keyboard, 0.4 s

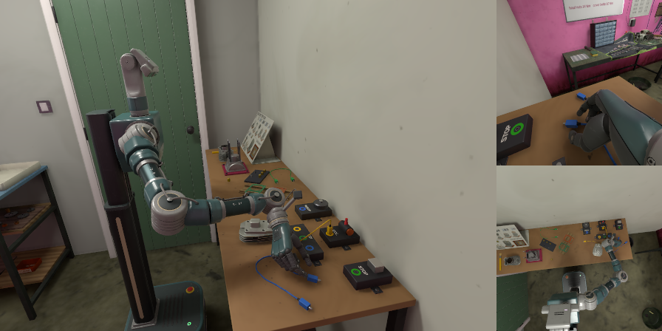R 140 545 617, 61 73 -30, -44 0 -90, 19, tips 15 23 124, 15 71 125, 6 43 74, -10 40 66, -21 39 60. Base. Camera 581, -2 35 94, 100 5 0

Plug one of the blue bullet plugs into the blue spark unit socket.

> d5 f9 s9 i3 q7 j6 x5 thumb 0 4 -1 index 0 -5 0 middle -1 0 0 little 1 0 0
